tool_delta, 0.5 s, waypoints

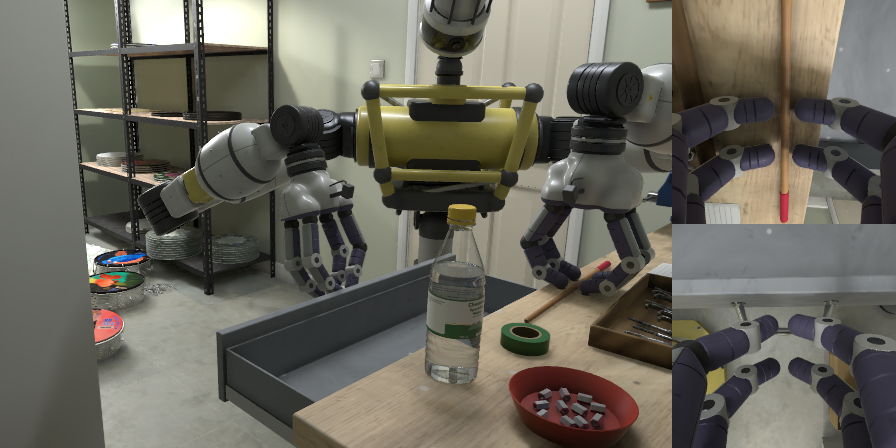R 2 400 1083, 24 94 -24, -72 0 -70, 10, tips 29 -18 234, 29 18 235, -29 18 235, -29 -18 234. L 429 337 923, 0 100 0, -74 0 67, 20, tips 29 23 211, 29 -23 211, -29 -23 210, -29 23 210. Camera 1214, 0 24 97, 100 -2 0

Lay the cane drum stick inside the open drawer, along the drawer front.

R501499500500500500501t500500500i500501500m500501500r500500500 L500500501500500501483t500492500i500510500m500510500r500491500
